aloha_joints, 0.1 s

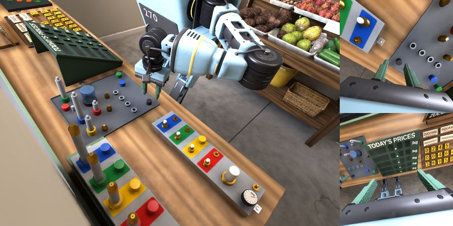R joints 140 38 -77 97 116 -115 67, 438 -193 374, 0 0 -100, 0 -100 0, 110. L joints 108 65 -88 132 85 -89 90, 370 272 78, 0 0 -100, 39 -92 0, 42. Torso joints 429. Base. Camera 739 676 575, -53 -43 -73, -72 68 12
[1.879, 1.139, -1.539, 2.305, 1.490, -1.552, 1.566, 0.38, 2.440, 0.664, -1.338, 1.691, 2.019, -2.005, 1.170, 1.00, 0.429, 0.000, 0.000, 0.000]

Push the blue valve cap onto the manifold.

[1.884, 0.967, -1.566, 2.285, 1.474, -1.551, 1.693, 0.38, 2.435, 0.666, -1.340, 1.694, 2.017, -2.001, 1.169, 1.00, 0.430, 0.000, 0.000, 0.000]
